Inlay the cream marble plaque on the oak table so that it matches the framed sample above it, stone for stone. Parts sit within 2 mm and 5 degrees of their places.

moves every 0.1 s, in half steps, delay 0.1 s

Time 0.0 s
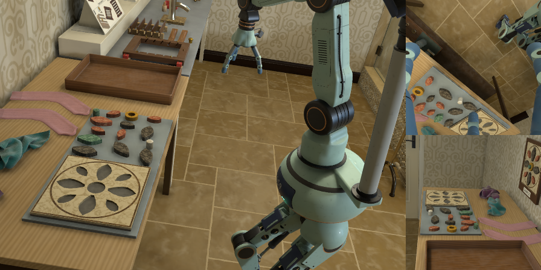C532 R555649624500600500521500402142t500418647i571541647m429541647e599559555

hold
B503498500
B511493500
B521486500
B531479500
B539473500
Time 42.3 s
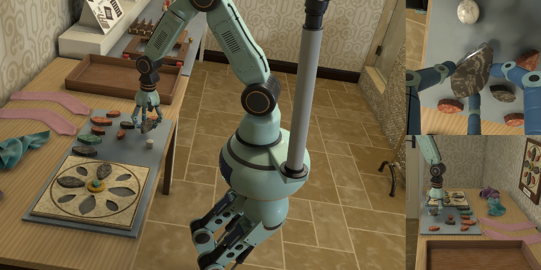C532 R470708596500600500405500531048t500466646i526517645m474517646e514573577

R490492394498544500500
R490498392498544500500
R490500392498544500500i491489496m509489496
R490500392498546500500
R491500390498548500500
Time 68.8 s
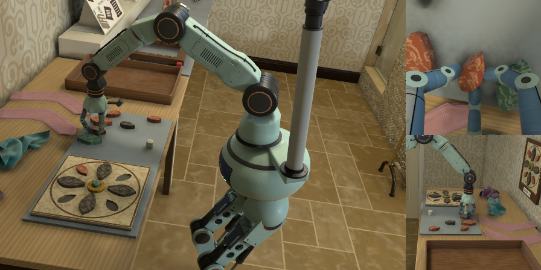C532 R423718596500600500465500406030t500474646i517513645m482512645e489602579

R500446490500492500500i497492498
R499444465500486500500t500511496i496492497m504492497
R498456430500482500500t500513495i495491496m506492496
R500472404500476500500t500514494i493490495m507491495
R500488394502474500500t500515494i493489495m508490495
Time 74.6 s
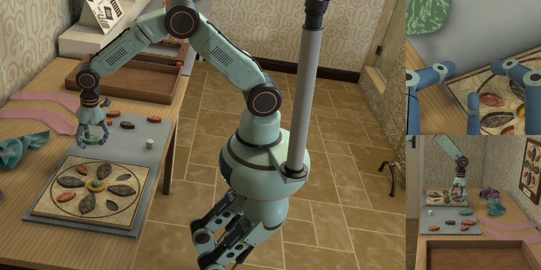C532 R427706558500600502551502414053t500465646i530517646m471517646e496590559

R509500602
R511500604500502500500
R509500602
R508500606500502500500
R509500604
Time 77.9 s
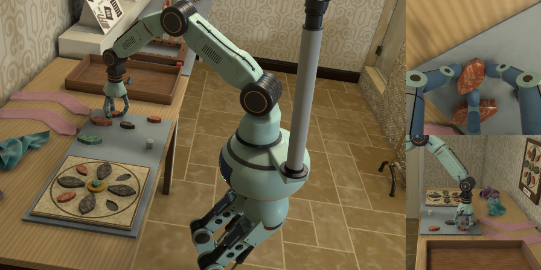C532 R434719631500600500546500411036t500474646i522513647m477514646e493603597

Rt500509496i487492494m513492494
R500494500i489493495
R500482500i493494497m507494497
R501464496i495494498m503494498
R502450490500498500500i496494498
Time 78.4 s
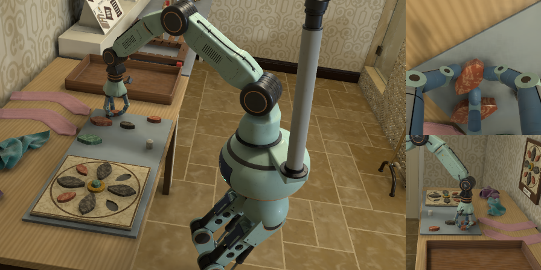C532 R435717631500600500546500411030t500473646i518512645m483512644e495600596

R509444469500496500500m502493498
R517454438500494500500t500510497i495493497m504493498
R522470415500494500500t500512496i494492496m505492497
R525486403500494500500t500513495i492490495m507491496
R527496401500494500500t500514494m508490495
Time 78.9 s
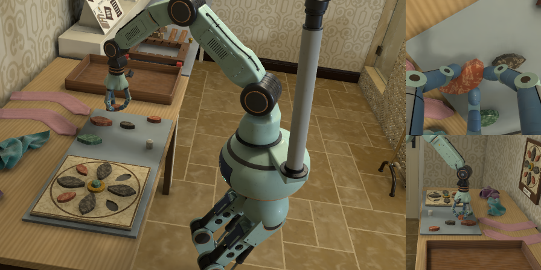C532 R438706616499600501550501413030t500473646i518512645m482512645e501588585

R527498401500492498500m507490495
R525498401500492498500i493490496
R525500401500494500500t500513495
R527500401500494500500
R527500401500494500500i493490496m506490496
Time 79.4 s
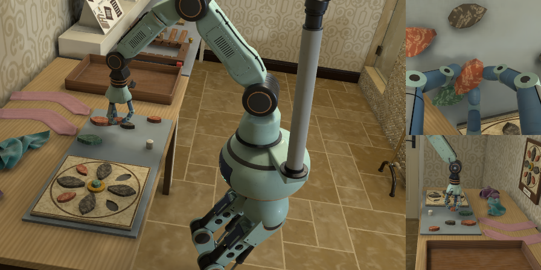C532 R445705589499600502555502417030t500473646i518511645m483511644e505580572

R525500403500494500500
R525498403500492500500
R525498401500492500500i494490496m505490497
R525500403498494500500
R525500401498494500500
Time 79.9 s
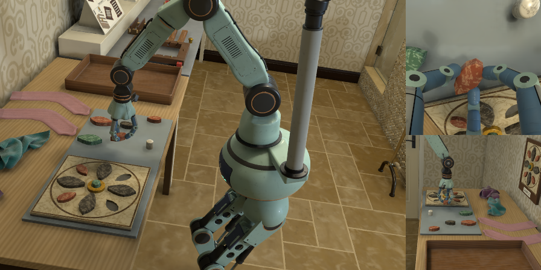C532 R452705564499600503560503420030t500473646i518511645m482511645e509577562

R525498403500494500500
R527500403500494500500
R527504401500492500500i495489496m504489496
R523512411498492500500
R519522428498494500500
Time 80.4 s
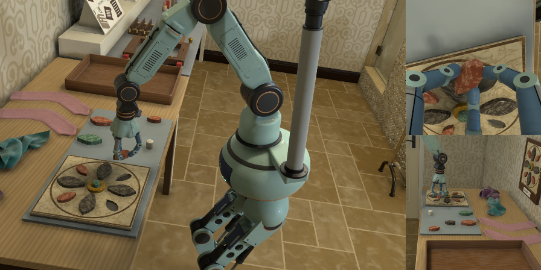C532 R459706537498600504565504424030t500473646i518510645m482511645e512576550

R511526455500496500500
R505524478t500515494i496490496
R502518492498498500500
hold
hold
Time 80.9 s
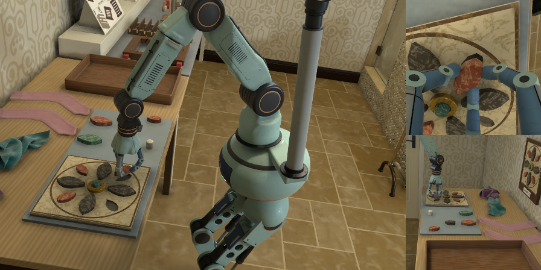C532 R461712526498600503568504427030t500472646i518510645m482510645e510579544

hold
R502508500499498504500
R504516499497496505500
R504516499
R502512500500498502500
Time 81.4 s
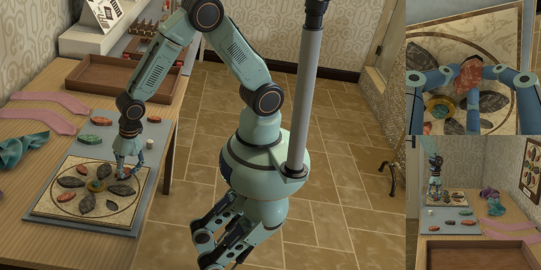C532 R462714526496600502569504428030t500472646i518510645m482510645e509580543

R500510500
R500510500
R500510500
R500510500
hold
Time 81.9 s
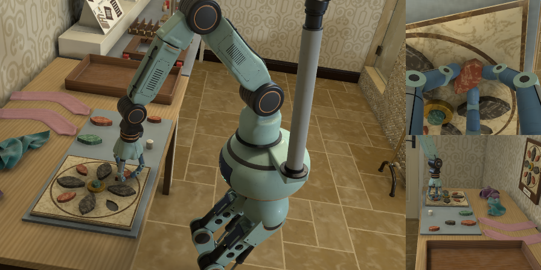C532 R462717526495600502570505428030t500472646i518510645m482510645e508581543

hold
Rt500512496i497494499m503494498
Rt500504499i499498500m501497500
R500498502t500499500i501500500m499500500
R500496500t500497500i503501500m497501500
R500486500t500495500i505502500m495502500
R500474502t500493500i511506501m489506501
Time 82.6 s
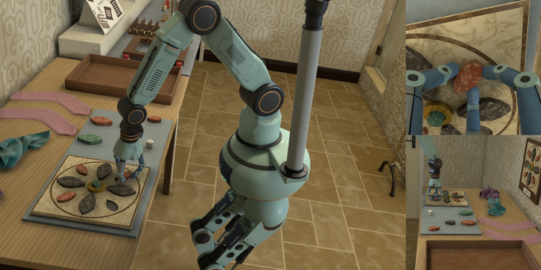C532 R462717526495600502570505428035t500469647i519511645m480511645e508581543

R501462515500504500500t500496500m491506501
R505454534500508500500t500499500i507505501
R510462561498512498500
R512474588498514498500
R514488599500516498500
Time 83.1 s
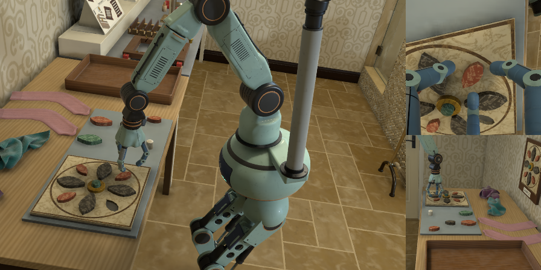C532 R463707533495600501566504425053t500465647i529517646m471517646e514575549

R515498601500518498500
R515500603500520500500
R515500603500520500500
R515500601500518498500
R515500601500518498500
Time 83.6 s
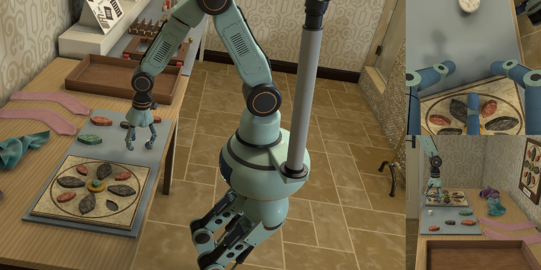C532 R468706564496600500550502414053t500465647i529517646m470517646e517571563

R515500601500518498500
R513500603502518498500
R513502603502520498500
R515502603500520498500
R515500603500518498500
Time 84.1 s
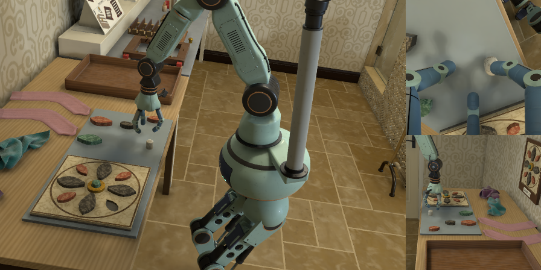C532 R471706589498600500536501407053t500465647i529517646m470517646e518571573

R515500603500518498500
R516502599500518498500
R514502599502518498500
R512506586502518498500
R510512570500516498500
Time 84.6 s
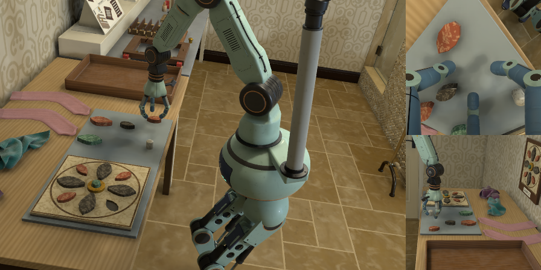C532 R476706620499600500517500401053t500465647i529517646m470517646e517575589

R505516542500512498500
R502516521502508498500
R502510509
hold
R500500500
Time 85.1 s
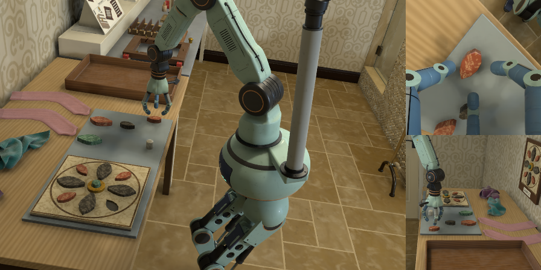C532 R478710628500600500509500400053t500465647i529517646m470517646e515577593

hold
R498502500
R498512498500502500500
R498526498
R498534500
R498538500
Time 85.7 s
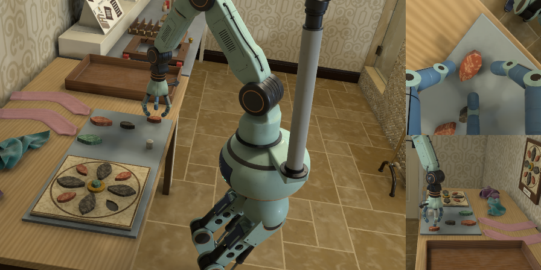C532 R477713628501600500508500400053t500465647i530517646m470517646e512580595

R498532500
R500522500
hold
hold
R500500500
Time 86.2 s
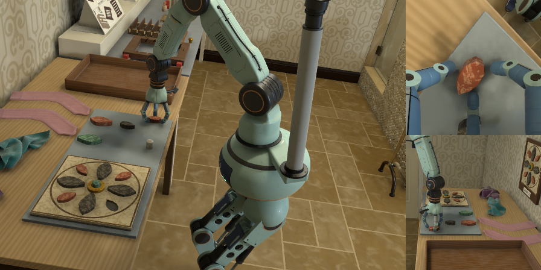C532 R477720628500600500508500400053t500465647i530517646m470517646e510583596

hold
Rt500507500i496498501m505498501
Rt500502499i499500500m501500500
Rt500506498i493496498m507496498
Rt500505500i496497500m505497500
Rt500504500m504498500
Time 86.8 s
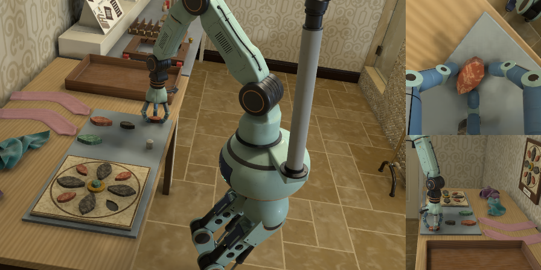C532 R477720628500600500508500400044t500470646i526515646m474515646e510583596

Rt500503501i498499501m502499501
Rt500504500i496498500m503498500
Rt500503499i496498499m504498499
Rt500507497i491495496m510494496
Rt500512495i486492493m515491493
R500498500i486492493m515491493
R500488500t500513495i487491494m513490493
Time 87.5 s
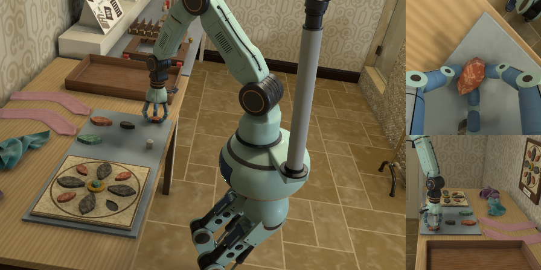C532 R477720628500600500508500400033t500474646i520513645m480513646e510583596

R500474498500502502500t500510497i495493498m504493498
R500454492500504502500m503493498
R496442479500506500500
R491450447500512498500t500512495i494491496m505491497
R488466414500516498500t500514494i493490495m506490496
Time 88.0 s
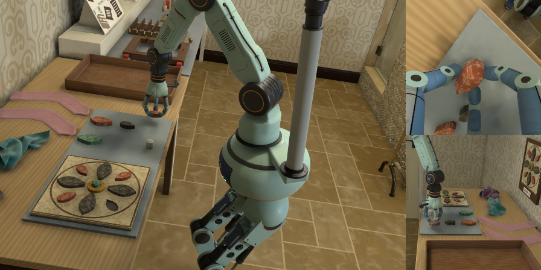C532 R477710626499600500505500400030t500473647i518512645m483512645e515577592

R483480396500518500500t500515494i491489495m508489495
R483494396500518500500i492489495m507489495
R484500394500518500500t500514494
R482500392498518500500i493489495
R482500394498518500500
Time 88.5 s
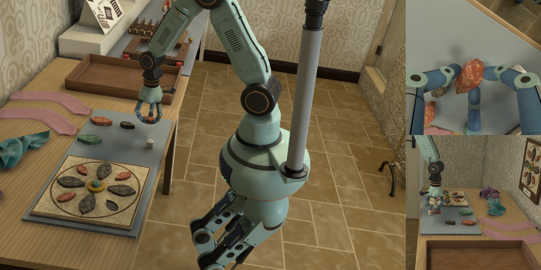C532 R473706599500600501489501401030t500473647i518512645m483511645e517572577

R484500392498518500500
R484500392498518500500i493489495m506489496
R484500394498518500500
R484502394500520500500
R484502394500520500500i494489496m505490496
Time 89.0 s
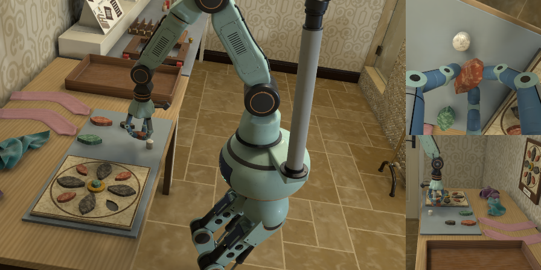C532 R468706570501600501472502404030t500472647i518511645m483511645e516571564

R482500392498518500500
R484500394498518500500
R482500394498518500500t500516494i494489496m504489497
R482500394498518500500
R484500394498518500500
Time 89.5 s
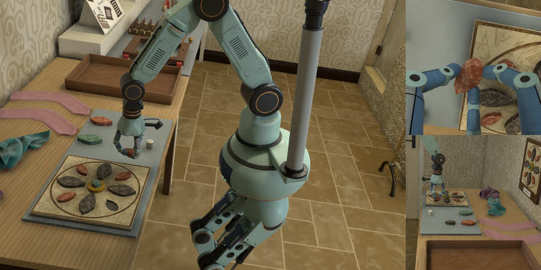C532 R463706537502600502453503412030t500472647i518510645m483510645e513575549

R482502392500520500500
R482502394500520500500i496489496m503489496
R484500394498518500500
R484502392498518500500
R483506396500518500500
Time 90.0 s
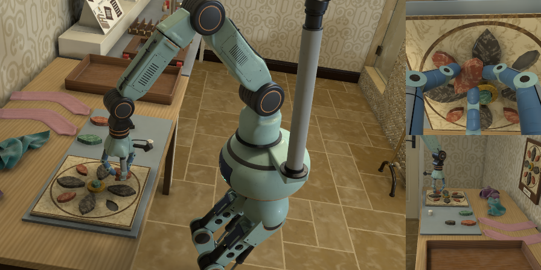C532 R458706508502600502438503422030t500472647i518510645m483510645e509583535

R486516413500518500500
R491524437498516500500
R495526464498512502500
R497524485500506502500
R499514496
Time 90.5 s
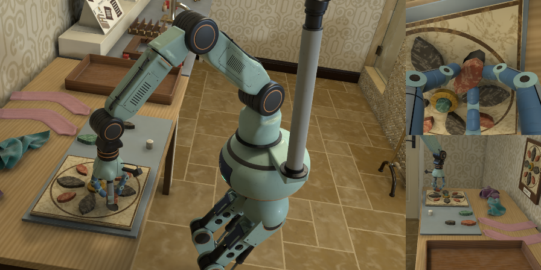C532 R455711490503600503427504431030t500472647i518510645m483510645e506591526

hold
hold
hold
R500504498502498498500
R503510497504496499500
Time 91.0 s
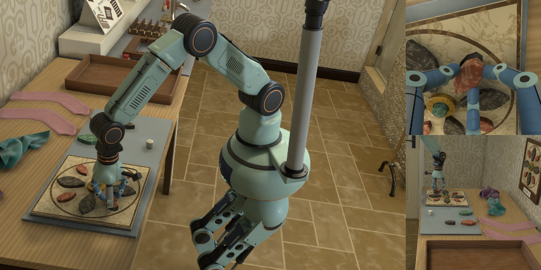C532 R455713490502600502427503432030t500472647i518510645m483510645e505592526

R503512497
R502510498502498500500
R502510500
R500512500
R500512500t500517493
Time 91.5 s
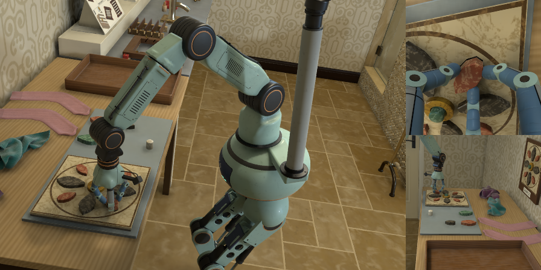C532 R456716489503600505429505430030t500472647i518510645m483510645e504594524

R500508500
R500504500
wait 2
Rt500509497i498495499m502495499
R500500500t500501500i499500500m501500500
R500498500t500498500i502501500m498501500
R500496500t500496500i504502500m496502500
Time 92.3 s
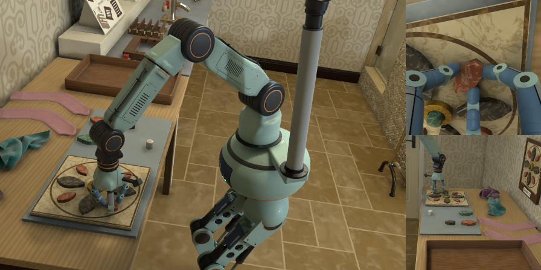C532 R456717489503600505429505430032t500470647i518510645m482511646e504595524

R500488500t500490499i512506500m487506500
R500476500t500478499i523513501m476513501
R500460500t500470499i530518501m469518501
R500444500t500465500i534520501m466520501
R500424500t500471501i532519500m468519500
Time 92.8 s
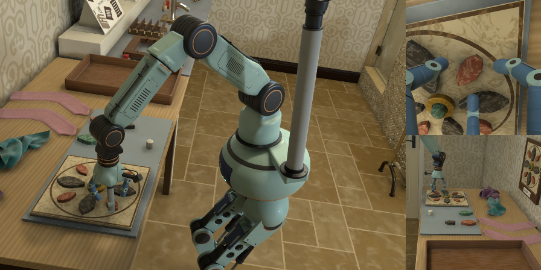C532 R456710489503600505429505430088t500444647i544525647m456525647e507590526

R500410500498500502500t500481500m478513499
R500404500
R501408504498500502500t500495499
R504422528496500501500i501501500
R507438553t500499500
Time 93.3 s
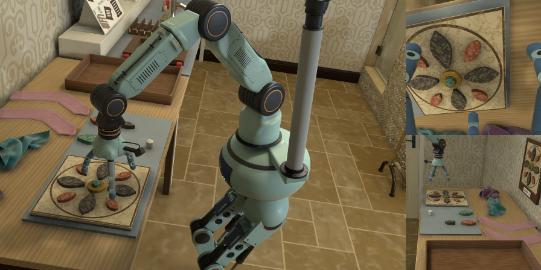C532 R456688490501600503429503430142t500419647i570541647m429541647e514580532

R509464563498500500500
R510484557t500501500
R507496542500500500500
R504500528
R503500515500500500500
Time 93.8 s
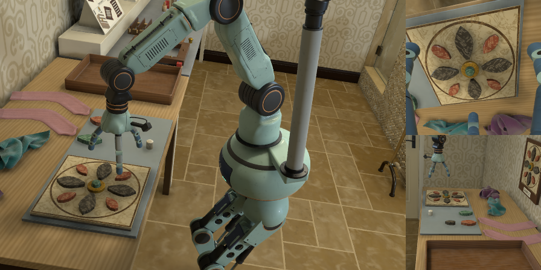C532 R458679503500600500429501430142t500418647i571541647m429541647e521572542

hold
R500500500
hold
hold
hold
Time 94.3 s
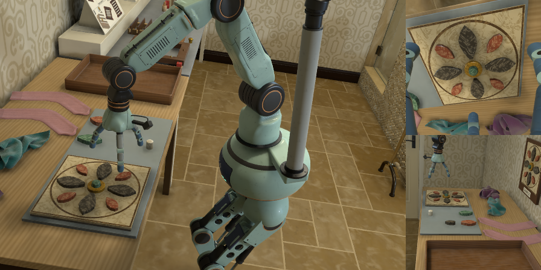C532 R458679505500600500429501430142t500418647i571541647m429541647e522571543

hold
hold
hold
hold
hold
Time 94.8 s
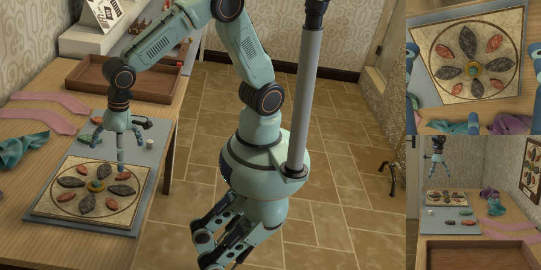C532 R458679505500600500429501430142t500418647i571541647m429541647e522571543

done
